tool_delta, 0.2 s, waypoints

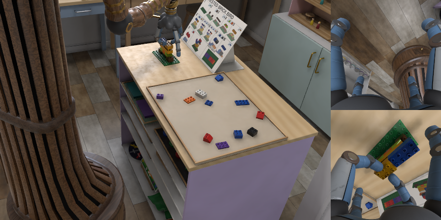R 64 911 1712, 0 100 0, 90 0 45, 25, tips 0 -22 163, 116 0 177, 0 22 163, -115 0 177. L -676 1147 1788, 0 100 0, 86 0 51, 195, tips 0 110 179, 110 0 179, 0 -110 179, -110 0 179. Base. Camera 1787, 3 62 78, 100 -5 0

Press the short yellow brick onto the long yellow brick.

R500500505500500500485t500516488i501500500m501476481r500500500 L500500500500500500500 B500500500
